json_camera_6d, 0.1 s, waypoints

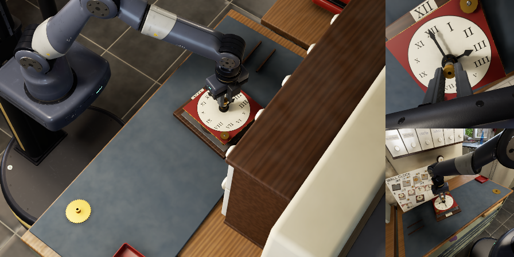R 91 -82 1619, -1 50 87, 84 -47 28, 18. Base. Camera 1478, 1 -50 -87
{"arm": {"position": [0.091, -0.082, 1.619], "rotation": [-0.543, -0.731, 0.414, 0.840, -0.466, 0.279], "gripper": 0.018}, "base": [0.000, 0.000, 0.000]}

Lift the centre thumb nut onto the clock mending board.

{"arm": {"position": [0.090, -0.090, 1.602], "rotation": [-0.532, -0.738, 0.415, 0.847, -0.456, 0.274], "gripper": 0.013}, "base": [0.000, 0.000, 0.000]}
